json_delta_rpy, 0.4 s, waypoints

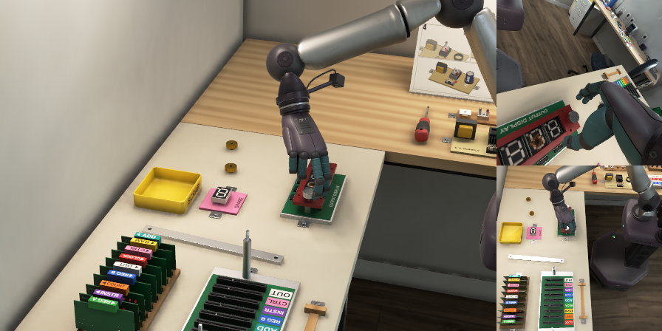R 480 213 78, 0 -1 -100, -71 70 -1, 72, tips 15 3 125, 24 90 125, 6 91 125, -10 41 65, -22 40 58. Base. Camera 2 1535 898, 37 -79 -49, -90 -43 2

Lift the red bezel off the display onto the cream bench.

{"arm": {"position": {"x": 6.6, "y": -32.5, "z": 2.9}, "rotation": {"roll": 0.4, "pitch": 0.3, "yaw": -60.9}, "grip": 0.76, "thumb": {"thumb_x": 0.1, "thumb_y": -0.5, "thumb_z": 0.2}, "index": {"index_x": 0.0, "index_y": 0.2, "index_z": 0.0}, "middle": {"middle_x": 0.0, "middle_y": 0.2, "middle_z": 0.0}, "ring": {"ring_x": 0.0, "ring_y": 0.0, "ring_z": -0.1}, "little": {"little_x": 0.8, "little_y": -1.0, "little_z": 2.0}}}
